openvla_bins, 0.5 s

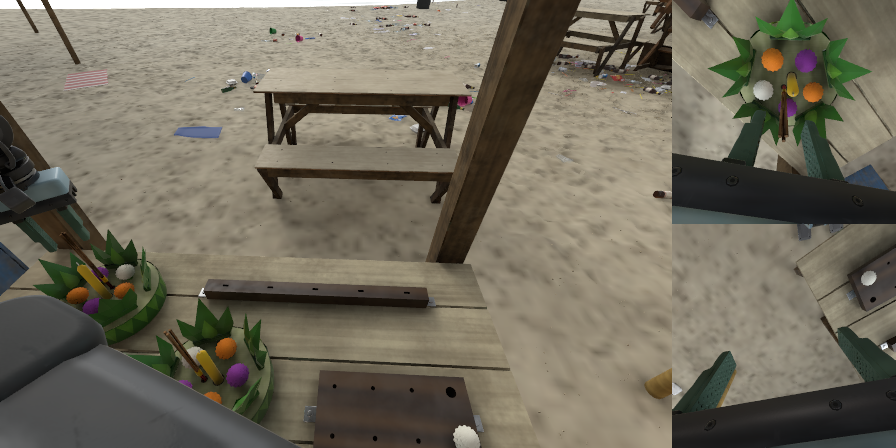R 398 160 171, 0 74 67, -92 -26 28, 110. L -488 26 529, 3 73 68, -84 38 -38, 40. Base. Head 23 42. Camera 569, 0 -74 -67

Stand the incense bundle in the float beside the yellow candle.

128 128 128 128 128 128 255 137 87 77 125 124 132 254 128 128 128 128 128
